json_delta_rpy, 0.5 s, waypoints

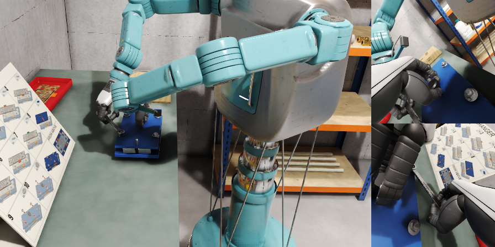R 504 -160 43, 0 0 -100, 91 41 -1, 0, tips 17 43 105, 19 54 109, 6 45 66. L 430 -77 70, -14 -23 -96, 47 84 -27, 18, tips 18 -35 122, 27 -65 125, 7 -71 126. Base. Camera 780 878 635, -41 -77 -49, -89 45 5

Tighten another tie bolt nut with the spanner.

{"right": {"position": {"x": 11.9, "y": 1.2, "z": -2.7}, "rotation": {"roll": 0.3, "pitch": -0.2, "yaw": 4.8}, "thumb": {"thumb_x": 0.2, "thumb_y": -0.9, "thumb_z": 0.9}, "index": {"index_x": 1.0, "index_y": -6.0, "index_z": -2.0}, "middle": {"middle_x": 0.0, "middle_y": -0.9, "middle_z": 1.8}}, "left": {"position": {"x": -1.7, "y": -2.4, "z": -7.9}, "rotation": {"roll": 0.3, "pitch": -0.7, "yaw": 0.9}, "grip": 0.03, "thumb": {"thumb_x": 1.6, "thumb_y": -31.9, "thumb_z": -15.4}, "index": {"index_x": -6.0, "index_y": 20.0, "index_z": -6.8}, "middle": {"middle_x": -1.7, "middle_y": 24.5, "middle_z": -9.7}}, "base": {"forward": -0.1, "left": 0.0, "turn_left": 0.0}}
